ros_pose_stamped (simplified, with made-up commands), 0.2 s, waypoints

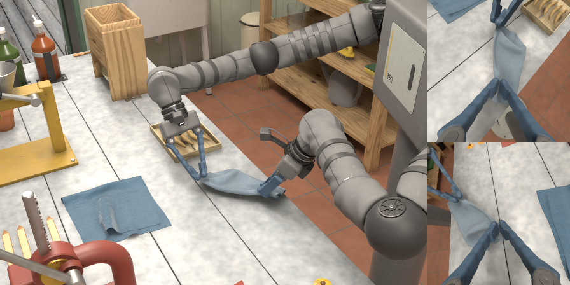R 596 -5 909, -30 50 -81, 93 33 -14, 1. L 436 68 901, 41 -32 -85, -55 -83 4, 1. Camera 640 1046 1701, -7 -83 -55, -99 10 -3
right_pose: {position: {x: 0.5962, y: -0.0051, z: 0.9089}, orientation: {x: -0.564, y: -0.766, z: -0.120, w: 0.284}}
right_gripper: {position: 0.0014}
left_pose: {position: {x: 0.4363, y: 0.0680, z: 0.9007}, orientation: {x: 0.924, y: -0.272, z: 0.252, w: 0.097}}
left_gripper: {position: 0.0015}

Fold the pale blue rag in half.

right_pose: {position: {x: 0.5758, y: -0.0147, z: 0.9446}, orientation: {x: -0.563, y: -0.766, z: -0.120, w: 0.286}}
right_gripper: {position: 0.0000}
left_pose: {position: {x: 0.4321, y: 0.0706, z: 0.9408}, orientation: {x: 0.907, y: -0.319, z: 0.247, w: 0.123}}
left_gripper: {position: 0.0000}
